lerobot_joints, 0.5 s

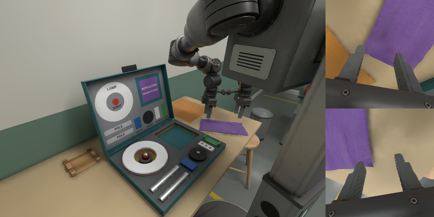R joints 64 37 -113 120 -63 -38 105, 310 -242 62, 1 1 -100, 89 -45 0, 46. L joints 66 -12 -108 73 -70 -18 59, 394 -71 63, 0 -1 -100, -89 45 0, 46. Torso joints 898. Base. Camera -225 582 546, 77 -43 -47, -48 -88 2
{"right_j1.pos": 63.5, "right_j2.pos": 37.4, "right_j3.pos": -113.4, "right_j4.pos": 120.4, "right_j5.pos": -63.3, "right_j6.pos": -38.1, "right_j7.pos": 104.8, "right_grip.pos": 42, "left_j1.pos": 66.1, "left_j2.pos": -12.1, "left_j3.pos": -108.4, "left_j4.pos": 73.2, "left_j5.pos": -69.9, "left_j6.pos": -18.4, "left_j7.pos": 59.0, "left_grip.pos": 42, "t1.pos": 897.8, "forward.pos": 0.0, "left.pos": 0.0, "turn_left.pos": 0.0}

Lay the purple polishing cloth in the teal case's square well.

{"right_j1.pos": 64.7, "right_j2.pos": 36.9, "right_j3.pos": -112.5, "right_j4.pos": 119.1, "right_j5.pos": -59.3, "right_j6.pos": -34.9, "right_j7.pos": 79.3, "right_grip.pos": 42, "left_j1.pos": 63.0, "left_j2.pos": -6.8, "left_j3.pos": -106.9, "left_j4.pos": 89.9, "left_j5.pos": -71.2, "left_j6.pos": -26.9, "left_j7.pos": 90.8, "left_grip.pos": 42, "t1.pos": 897.9, "forward.pos": -0.1, "left.pos": 0.0, "turn_left.pos": 0.0}
